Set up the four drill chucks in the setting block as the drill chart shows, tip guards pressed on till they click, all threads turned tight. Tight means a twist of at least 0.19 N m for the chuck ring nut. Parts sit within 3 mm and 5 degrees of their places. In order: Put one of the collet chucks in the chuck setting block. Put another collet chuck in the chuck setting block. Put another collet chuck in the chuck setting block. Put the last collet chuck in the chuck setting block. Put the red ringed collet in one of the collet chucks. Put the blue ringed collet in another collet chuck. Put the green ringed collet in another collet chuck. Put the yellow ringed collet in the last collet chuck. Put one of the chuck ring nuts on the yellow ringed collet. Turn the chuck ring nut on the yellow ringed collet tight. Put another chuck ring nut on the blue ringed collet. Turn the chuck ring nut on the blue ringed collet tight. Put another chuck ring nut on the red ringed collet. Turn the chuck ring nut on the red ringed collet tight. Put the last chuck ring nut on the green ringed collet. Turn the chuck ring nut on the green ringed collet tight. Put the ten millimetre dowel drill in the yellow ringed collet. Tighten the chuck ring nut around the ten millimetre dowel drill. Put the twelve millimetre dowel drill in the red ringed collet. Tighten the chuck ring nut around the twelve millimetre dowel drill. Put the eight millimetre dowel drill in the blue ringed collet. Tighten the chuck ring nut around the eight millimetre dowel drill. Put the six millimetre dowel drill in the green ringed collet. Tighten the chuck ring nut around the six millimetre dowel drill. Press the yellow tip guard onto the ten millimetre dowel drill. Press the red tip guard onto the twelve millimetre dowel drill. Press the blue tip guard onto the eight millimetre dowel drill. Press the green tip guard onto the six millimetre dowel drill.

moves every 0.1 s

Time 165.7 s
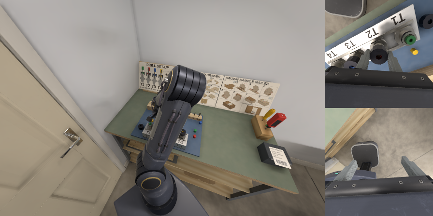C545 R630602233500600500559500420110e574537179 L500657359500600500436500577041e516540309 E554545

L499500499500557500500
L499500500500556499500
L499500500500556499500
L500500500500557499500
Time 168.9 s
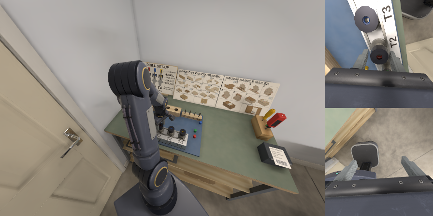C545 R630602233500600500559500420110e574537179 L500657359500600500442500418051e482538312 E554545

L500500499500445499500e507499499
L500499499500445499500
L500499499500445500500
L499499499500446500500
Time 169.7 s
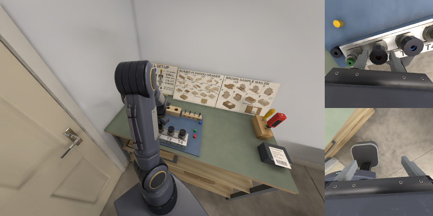C545 R630602233500600500559500420110e574537179 L500657359500600500583500444051e487537312 E554545

L499499499500445500500
L500499499500446499500
L500500499500446499500e512499498
L499500499500446500500
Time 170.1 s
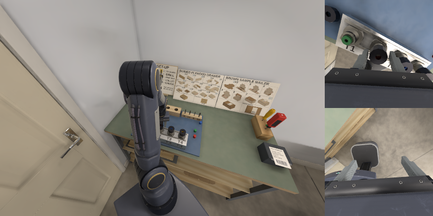C545 R630602233500600500559500420110e574537179 L501657359500600500598500519051e490537311 E554545

L499499499500445500500
L499499499500446500500
L499500499500446500500
L500500500500445500500
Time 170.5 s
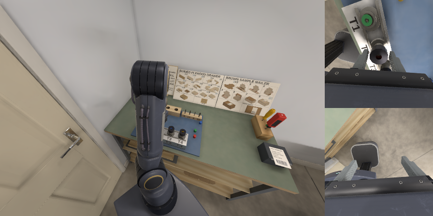C545 R630602233500600500559500420110e574537179 L500657359500600500555500583051e497537311 E554545

L500499499500446500500
L499499499500446500500
L499499499500445500500
L499500500500445500500
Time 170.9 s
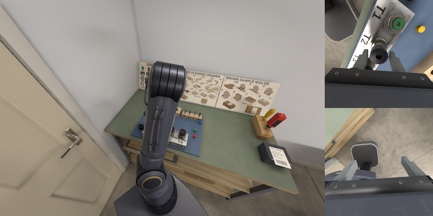C545 R630602233500600500559500420110e574537179 L500657359500600500489500599051e508538310 E554545

L499500499500447500500
L499500499501446500500
L499499499501446500500
L499499499500448500500
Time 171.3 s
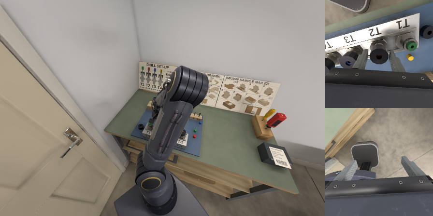C545 R630602233500600500559500420110e574537179 L500657359500600500422500562051e521542309 E554545

L500500499500457500500
L500500500500468500460
L499500500500481500460
L498499499500491500460
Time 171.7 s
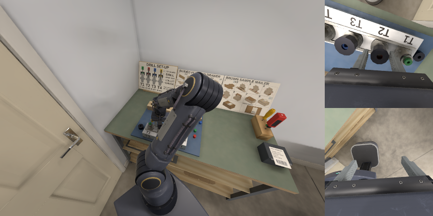C545 R630602233500600500559500420110e573537179 L500657359500600500400500509051e530546309 E554545

hold
L500499499500500499460
hold
hold
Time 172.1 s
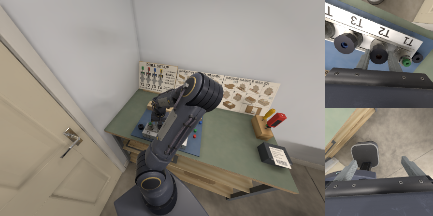C545 R630602233500600500559500420110e574537178 L500657359500600500400500506041e531546309 E554545

hold
hold
L499499499500523500500
L499500499500546500500
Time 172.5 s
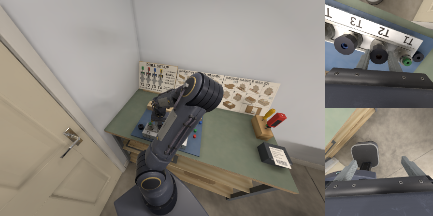C545 R630602233500600500559500420110e573537178 L500657359500600500401500517041e529545309 E554545

L499500499500557500500
L499500499500556500500
L499500499500557500500
L499500499500557500500
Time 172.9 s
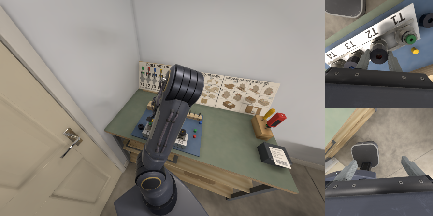C545 R630602233500600500559500420110e573537179 L501657359500600500445500584041e515540309 E554545

L499500499500558500500
L499500500500556500500
L499500500500557500500
L499500500500556500500
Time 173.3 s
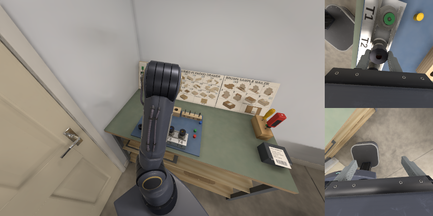C545 R630602233500600500559500420110e574537179 L501657359500600500525500597041e502537310 E554545

L499500500500557500500
L499500500500557500500
L499500500500558500500
L499500500500557500500
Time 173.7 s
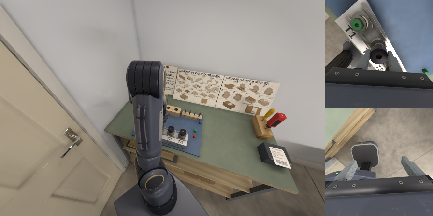C545 R630602233500600500559500420110e574537179 L501657359500600500588500548041e493537311 E554545

L499500501500557500500
L499500501500557500500
L499500501500557500500
L499500501501557500500
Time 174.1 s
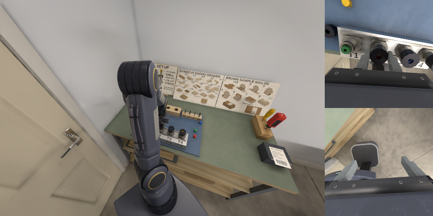C545 R630602233500600500559500420110e574537179 L500657359500600500595500467041e488537312 E554545

L499500501501557500500
L500500501500557500500
L500500501500557500500
L500500500501556500500
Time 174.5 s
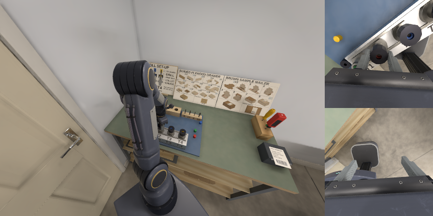C545 R630602233500600500559500420110e574537179 L500657359500600499540500409041e485538312 E554545

L500500500501557500500
L500500500500558500500
L500500500500557500500
L500500500500556500500
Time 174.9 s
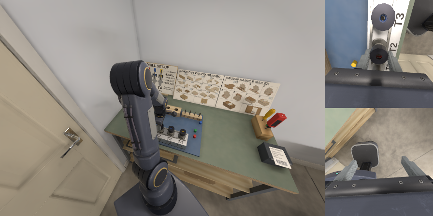C545 R630602233500600500559500420110e574537179 L500658359500600500460500408041e483538313 E554545

L500500500500557500500
L500500500500554500510
L500500499500535500500
hold
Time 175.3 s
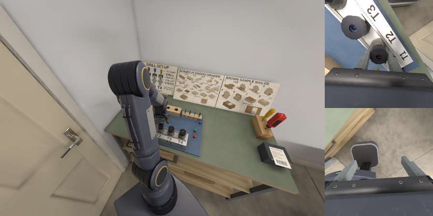C545 R630602233500600500559500420110e574537179 L501658359500600500410500456041e482538313 E554545

hold
L499499499500496500500
L499499499500478499500
L499499499500458499500
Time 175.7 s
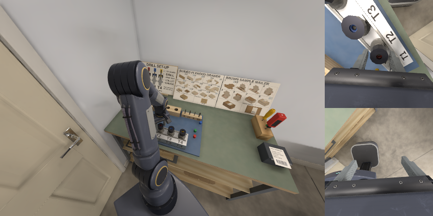C545 R630602233500600500559500420110e574537179 L501658359500600500415500447051e482538313 E554545

L499500499500447500500
L499500499500446501500
L500500499500445500500e507499499
L500499499500445500500
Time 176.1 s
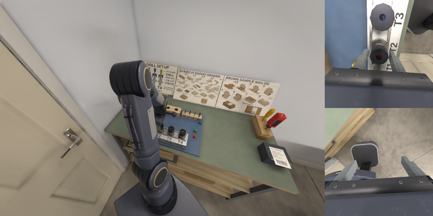C545 R630602233500600500559500420110e574537179 L501658359500600500477500403051e484538313 E554545

L499499499500445500500
L499499500500445500500
L499499500500445500500
L499499499500444500500
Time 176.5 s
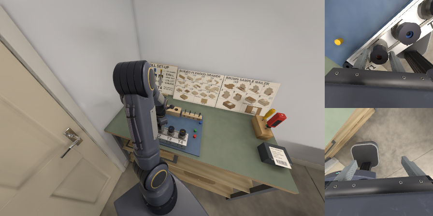C545 R630602233500600500559500420110e574537179 L501657359500600500544500410051e486538312 E554545

L499500499500445500500
L499500499500446500500
L500499499500446500500
L500499499500446500500e511499499
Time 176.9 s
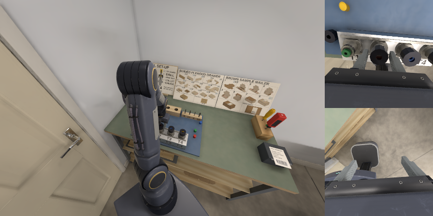C545 R630602233500600500559500420110e574537179 L501657359500600500598500478051e488537312 E554545

L499500499500446500500
L499500499500444500500
L499499499500446500500
L499499499500445500500
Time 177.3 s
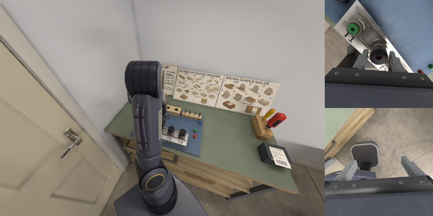C545 R630602233500600500559500420110e574537179 L500658359500600500584500554051e493537311 E554545

L499499499500446500500
L500500499500446500500e522501498
L500500499500446500500
L499499499501446500500
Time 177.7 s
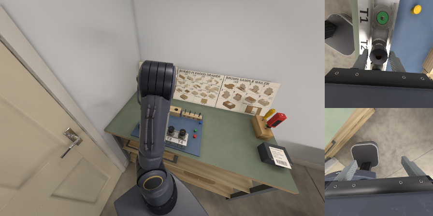C545 R630602233500600500559500420110e574537179 L501658359500600500521500598051e502537311 E554545

L499499500501446500500
L499499499500445500500
L499500499500446500500
L499500499500446500500
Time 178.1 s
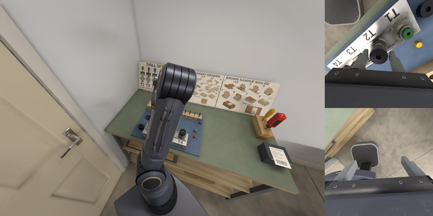C545 R630602233500600500559500420110e574537179 L500657359500600500445500584051e514539309 E554545

L499500499500446500500
L500499500500447500500
L500499500500456500500
L499500500500467500460
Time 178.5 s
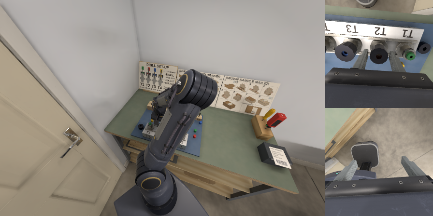C545 R630602233500600500559500420110e573537179 L501657359500600500405500532051e527545309 E554545

L499500499500481500460
L499500499500492500460
hold
L499499499500500500460
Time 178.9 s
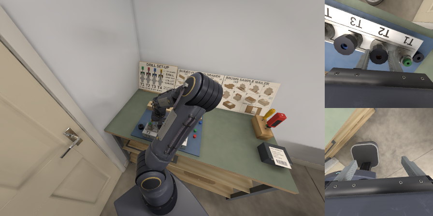C545 R630602233500600500559500420110e573537179 L500658359500600500400500508043e530546309 E554545

L499499499500500500490
L499499499500500500490
L499499499500500500490
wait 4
L499499499500523500500
L499499499500546499500
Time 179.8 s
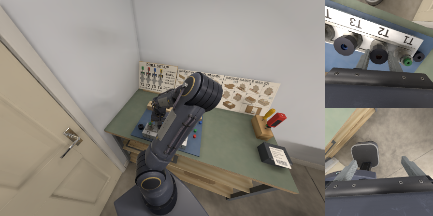C545 R630602233500600500559500420110e573537178 L500658359500600500402500519042e528545309 E554545

L499499499500557499500
L499500499500557499500
L499500499500557500500
L499500499500557500500
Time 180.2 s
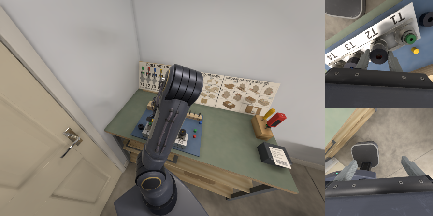C545 R630602233500600500559500420110e573537179 L500658359499600500447500585042e515540310 E554545

L499499500500558499500
L499499500500558499500
L499500500500556499500
L499500500500557500500
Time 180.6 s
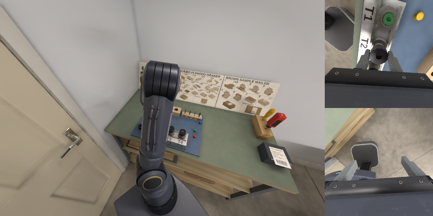C545 R630602233500600500559500420110e574537179 L500658359500600500526500596042e501537311 E554545

L499500500500557500500
L499499500500557500500
L499500500500557500500
L499500500500557500500
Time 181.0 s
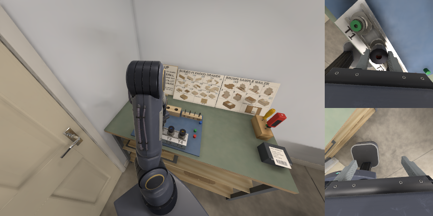C545 R630602233500600500559500420110e574537179 L501658359500600500589500545042e492537311 E554545

L499500500500557500500
L499499500500557500500
L499499500500556500500
L499499500500557500500
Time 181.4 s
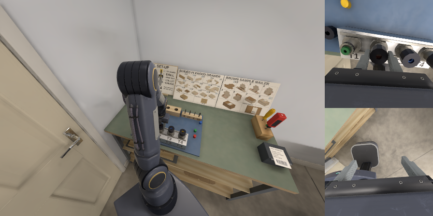C545 R630602233500600500559500420110e574537179 L500658358500600500594500465042e487537312 E554545

L500499500500556500500
L500500500500557500500
L500500500501558500500
L500500500501557500500
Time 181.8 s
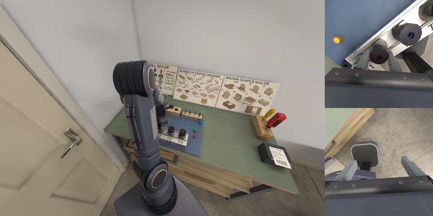C545 R630602233500600500559500420110e574537179 L500658359500600500538500408042e485538313 E554545

L500499500501557500500
L500499500500558500500
L500499500500556500500
L500499500501557500500
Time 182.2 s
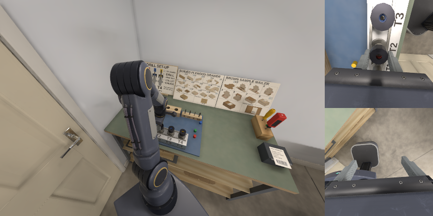C545 R630602233500600500559500420110e574537179 L501658359500600499468499405042e483538313 E554545

L500500500501557500500
L500499500501553500500
L500499500500535500500
L500499499500514500500
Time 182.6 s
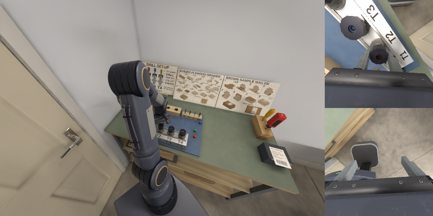C545 R630602233500600500559500420110e574537179 L501658359500600500411500454042e482538313 E554545

hold
hold
L500499499500499499510
L500499499500499499509
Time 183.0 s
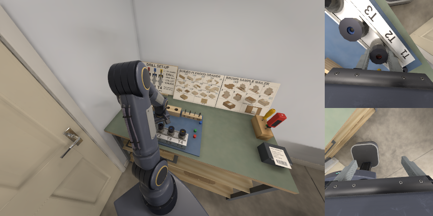C545 R630602233500600500559500420110e574537179 L501658359500600500409500459042e482538313 E554545

hold
L499499499500500500500
L499500499
hold
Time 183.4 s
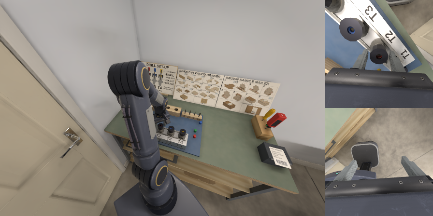C545 R630602233500600500559500420110e574537179 L501658359500600500409500459051e482538313 E554545

L499497499
L499484499
L498471500500496500500
L491468503500481500500
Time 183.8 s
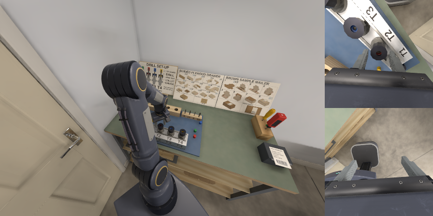C545 R630602233500600500559500420110e574537178 L500652359500600500410500457051e478537308 E554545

L482474505500463500504
L477485507500452500500
L475494508500448500500
L475499509500448500500
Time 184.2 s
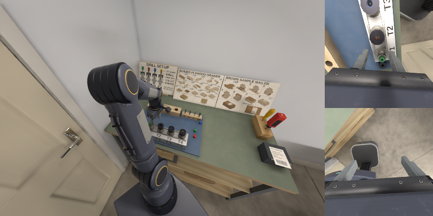C545 R630602233500600500559500420110e574537179 L493645361500600500443500418051e475536304 E554545

L475499509500447500500
L475499508500447500500
L476499508500448500500
L476499508500448500500
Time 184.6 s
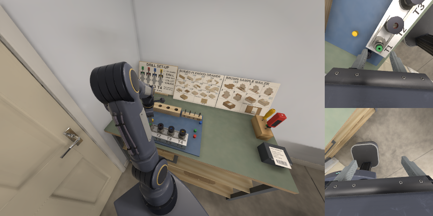C545 R630602233500600500559500420110e574537179 L482645366500600500526500403055e476536305 E554545

L476500508500448500500
L476502508500448500500
L476505508500449500500
L476509508500448500500
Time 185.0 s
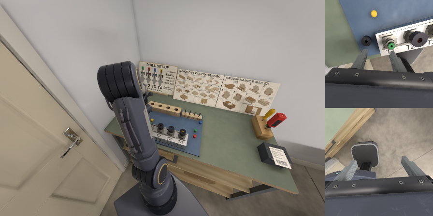C545 R630602233500600500559500420110e574537179 L473645369500600500579500439055e478537309 E554545

L476514508500448500500
L477523508500449500500e516511530
L479533507500454500500
L484542505500467501500
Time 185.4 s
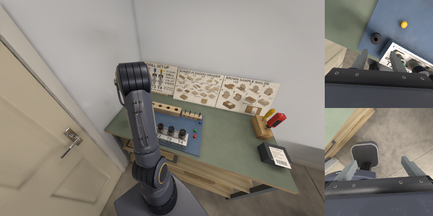C545 R630602233500600500559500420110e574537179 L464653373501600500600499509055e484542321 E554545

L491544502500483501500
L496536500501493500500
L499524499
L500513498
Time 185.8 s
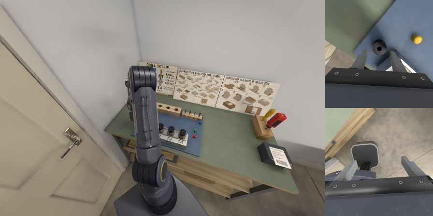C545 R630602233500600500559500420110e574537178 L460670374500600500594500533055e486550333 E554545

L500505499
hold
hold
hold
L500505500
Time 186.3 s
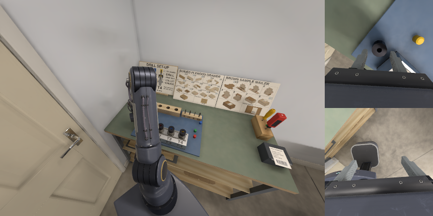C545 R630602233500600500559500420110e574537178 L460672374500600500595500532055e486551334 E554545

L500512500
L500518500
L500518500500501500460
L500514499500500500460
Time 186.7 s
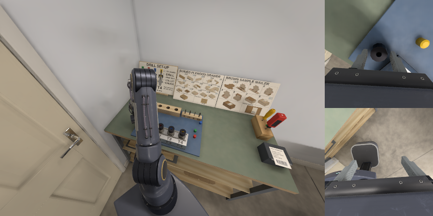C545 R630602233500600500559500420110e574537178 L461679374500600500595500532055e485555339 E554545

L500508499500500500460
L500503499
L500500499500500500460
L500500498500500500490
L500500498500500500490
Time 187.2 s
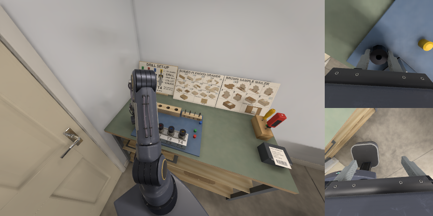C545 R630602233500600500559500420110e574537178 L461681374500600500595500532041e485556340 E554545

L500500498500500500490
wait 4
L500486499
L500470499
L499454499500498500500
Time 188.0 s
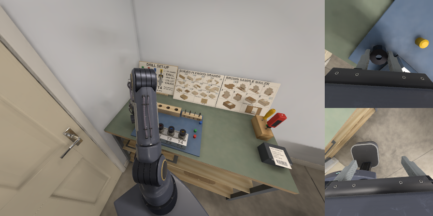C545 R630602233500600500559500420110e574537178 L461678374500600500595500532041e486553336 E554545

L501448497500493500500
L505451496500477500500
L509460495500460500500
L511471494500451500500
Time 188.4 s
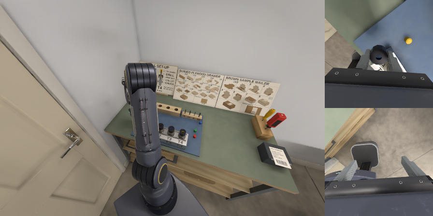C545 R630602233500600500559500420110e574537179 L463656373500600500580500560041e487543323 E554545

L512480493500450500500
L512485493500448500500
L512488493500447499500
L512491493500449499500e509495490
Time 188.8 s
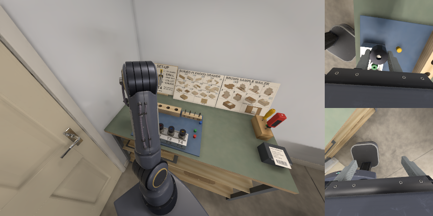C545 R630602233500600500559500420110e574537179 L468650371500600500518500598041e488539315 E554545

L512492493500448500500
L513492494500447500500
L512493493500448500500
L512493493500448500500
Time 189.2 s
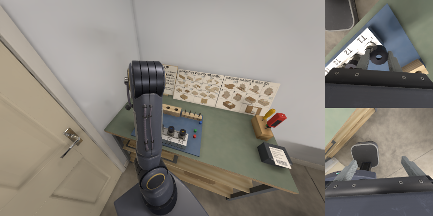C545 R630602233500600500559500420110e574537179 L473647368500600500455500589041e494537312 E554545

L512493493500448500500
L512494493500448500500
L512496493500448500500
L512501494500450500500
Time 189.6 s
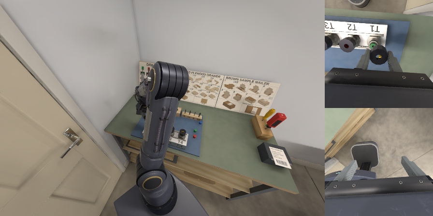C545 R630602233500600500559500420110e574537179 L479644366500600500403500524041e509539311 E554545

L510507494500455500500
L506513496500470500500
L502515498500486500500
L500512499500496499500
